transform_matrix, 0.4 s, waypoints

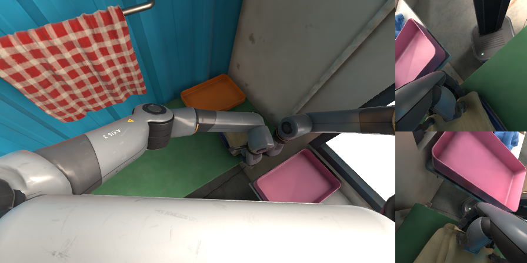R 442 -287 33, 55 33 -77, -76 -18 -62, 2, tips 16 41 120, 24 57 123, 6 61 123, -14 59 121. L 397 -185 35, 62 21 -76, 62 46 63, 3, tips 17 -40 120, 25 -59 123, 6 -61 123, -14 -60 121. Base. Head 2 62. Camera 114 2 741, 47 2 -88, 4 -100 0
right matrix: 0.344 -0.760 0.551 0.442 -0.927 -0.181 0.329 -0.287 -0.151 -0.624 -0.767 0.033; gripper: 0.002; thumb: 0.016 0.041 0.120; index: 0.024 0.057 0.123; middle: 0.006 0.061 0.123; ring: -0.014 0.059 0.121
left matrix: -0.480 0.622 0.619 0.397 0.863 0.461 0.206 -0.185 -0.158 0.633 -0.758 0.035; gripper: 0.003; thumb: 0.017 -0.040 0.120; index: 0.025 -0.059 0.123; middle: 0.006 -0.061 0.123; ring: -0.014 -0.060 0.121
base: 0.000 0.000 0.000
head: 0.035 1.081

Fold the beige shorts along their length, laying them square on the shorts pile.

right matrix: 0.353 -0.724 0.592 0.445 -0.922 -0.164 0.349 -0.287 -0.156 -0.670 -0.726 0.036; gripper: 0.000; thumb: 0.021 0.061 0.111; index: 0.023 0.044 0.118; middle: 0.006 0.054 0.121; ring: -0.014 0.056 0.121
left matrix: -0.472 0.588 0.657 0.400 0.867 0.445 0.224 -0.183 -0.160 0.676 -0.720 0.039; gripper: 0.000; thumb: 0.021 -0.063 0.110; index: 0.024 -0.043 0.117; middle: 0.006 -0.052 0.120; ring: -0.014 -0.055 0.121
base: 0.000 0.000 0.001
head: 0.033 1.079
